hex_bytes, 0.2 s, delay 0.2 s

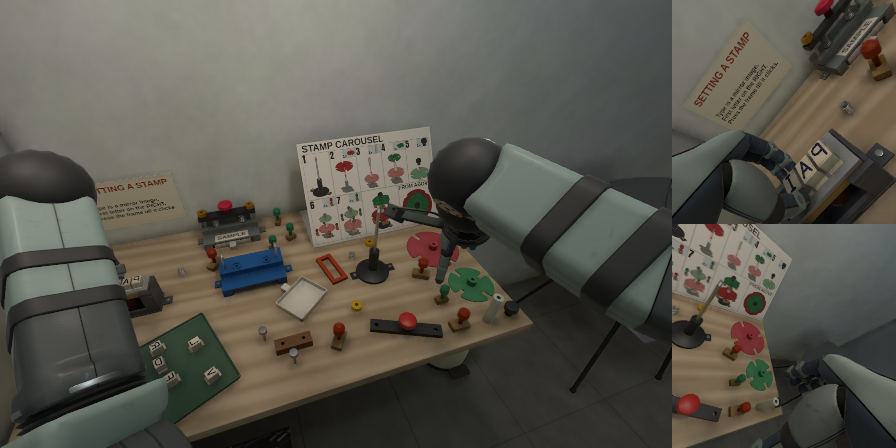R 188 374 371, 0 100 0, 55 0 83, 81, tips 13 -10 103, 18 89 104, 3 90 105, -11 90 102. L -498 562 475, 0 100 2, 33 2 -94, 18, tips 13 -23 105, 20 -53 106, 5 -53 105, -9 -36 47. Base. Camera 1474, 0 63 78, 100 0 0

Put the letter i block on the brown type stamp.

8008008008008008000008008008008008008008008008008008008008058077A88008008009F67FE8508008017A58018007A680180080D81B800800800
